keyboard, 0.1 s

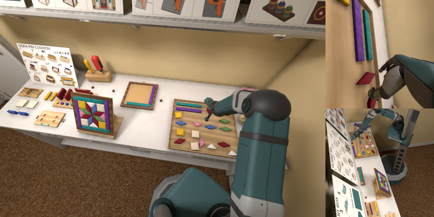R 344 776 501, 46 87 19, -37 0 93, 38, tips 15 10 124, 15 84 125, 6 43 74. Base. Head 46 58. Camera 821, 0 85 53, 100 0 0

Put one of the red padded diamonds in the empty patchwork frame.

> f7 w1
